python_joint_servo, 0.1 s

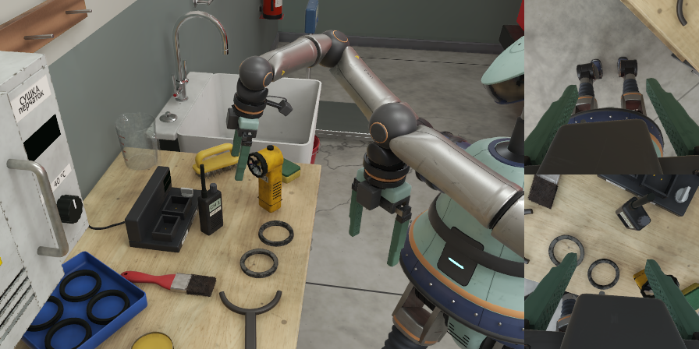R joints 5 117 9 107 -71 90 -134, 361 -452 236, 13 -15 -98, -46 -89 8, 80. L joints 120 3 -81 83 -61 103 -94, 345 -47 282, 0 0 -100, 0 -100 0, 80. Torso joints 364. Camera 868 371 868, -47 -67 -57, -82 57 0
right.servo_j([0.085, 2.037, 0.155, 1.869, -1.242, 1.577, -2.343])
right.gripper.move(0.080)
left.servo_j([2.087, 0.050, -1.418, 1.444, -1.069, 1.790, -1.649])
left.gripper.move(0.080)
torso.move(0.364)

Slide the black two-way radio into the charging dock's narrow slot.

right.servo_j([0.075, 2.046, 0.114, 1.909, -1.316, 1.519, -2.173])
